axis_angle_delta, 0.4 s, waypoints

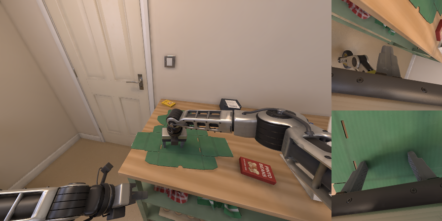R 516 -21 17, 18 1 -98, 4 -100 0, 79. L 284 86 35, 32 -64 -69, -2 -74 68, 0. Base. Head 2 33. Camera 128 3 488, 84 3 -55, 4 -100 0

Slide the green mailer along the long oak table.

right position: -1.7 2.6 -0.7; rotation: -0.04 0.95 0.30 2.2
left position: 0.1 0.1 -0.1; rotation: 0.77 0.57 -0.28 0.1
base: 0.0 0.0 0.0
